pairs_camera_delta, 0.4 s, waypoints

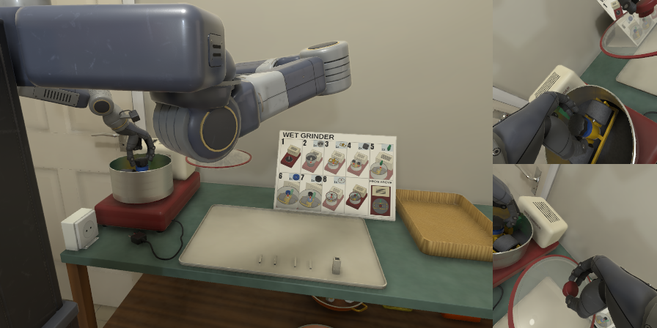R -87 -65 1005, -1 95 32, -8 -32 94, 24, tips 14 27 124, 24 66 125, 6 66 124, -10 43 56, -22 42 51. L -352 -14 1070, -2 95 32, -49 27 -83, 54, tips 15 -12 124, 24 -81 125, 6 -81 125, -10 -40 66, -21 -39 59. Base. Camera 542, 1 -95 -32

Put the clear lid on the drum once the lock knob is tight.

R: position x=+0 y=+0 z=+0 grip=-15 thumb thumb_x=+3 thumb_y=+25 thumb_z=-9 index index_x=-3 index_y=-15 index_z=-5 middle middle_x=+0 middle_y=-12 middle_z=-5 ring ring_x=+0 ring_y=+0 ring_z=+0 little little_x=+1 little_y=-1 little_z=+1 | L: position x=+0 y=-1 z=+2 rotation rx=+0.6 ry=-36.5 rz=-12.7 grip=-1 thumb thumb_x=+0 thumb_y=+1 thumb_z=+0 index index_x=+0 index_y=+0 index_z=+0 middle middle_x=+0 middle_y=+0 middle_z=+0 ring ring_x=+0 ring_y=+0 ring_z=+0 little little_x=+0 little_y=+0 little_z=+0 | base forward=+0 left=+0 turn_left=+0.0
